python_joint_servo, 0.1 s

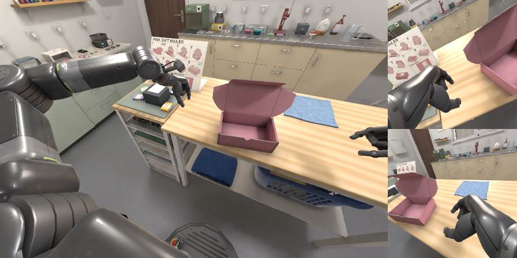R joints 67 74 -60 88 126 -50 6, 519 -329 1007, -5 74 -67, 99 11 6, 27, tips 15 18 124, 15 75 125, 6 43 74, -10 40 66, -22 39 60. L joints 116 66 -109 106 83 -52 49, 519 264 1014, 0 -25 -97, -100 1 0, 26, tips 15 -18 124, 15 -75 126, 6 -44 74, -10 -40 66, -21 -39 60. Torso joints 266. Base. Head 24 44. Camera 93 24 1355, 61 30 -73, 41 -91 -3
right.servo_j([1.173, 1.284, -1.050, 1.535, 2.205, -0.867, 0.104])
right.gripper.move(0.027)
right.move_thumb(0.015, 0.018, 0.124)
right.move_index(0.015, 0.075, 0.125)
right.move_middle(0.006, 0.043, 0.074)
right.move_ring(-0.010, 0.040, 0.066)
right.move_little(-0.022, 0.039, 0.060)
left.servo_j([2.026, 1.146, -1.897, 1.858, 1.456, -0.916, 0.861])
left.gripper.move(0.026)
left.move_thumb(0.015, -0.018, 0.124)
left.move_index(0.015, -0.075, 0.126)
left.move_middle(0.006, -0.044, 0.074)
left.move_ring(-0.010, -0.040, 0.066)
left.move_little(-0.021, -0.039, 0.060)
torso.move(0.266)
base.move(0.000, 0.000, 0.000)
head.move(0.420, 0.769)

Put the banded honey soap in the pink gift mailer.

right.servo_j([1.175, 1.282, -1.052, 1.537, 2.202, -0.867, 0.107])
right.move_index(0.016, 0.075, 0.125)
right.move_ring(-0.010, 0.040, 0.065)
right.move_little(-0.021, 0.040, 0.059)
left.servo_j([2.024, 1.148, -1.897, 1.855, 1.460, -0.914, 0.856])
left.move_ring(-0.010, -0.039, 0.066)
base.move(0.023, 0.041, 0.006)
